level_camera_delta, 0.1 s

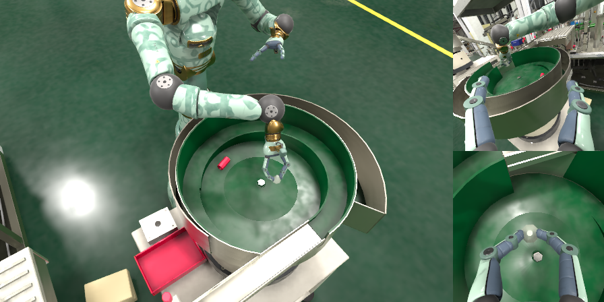R 124 650 404, 14 80 -58, -96 -5 -29, 11, tips 0 -9 96, 0 12 96. L 120 563 769, -38 7 -92, -86 35 38, 83, tips 0 50 96, 0 -49 97. Camera 1119, 0 80 60, 100 1 0

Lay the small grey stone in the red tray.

R459483469498501498489t500513494i500481491 L500500500
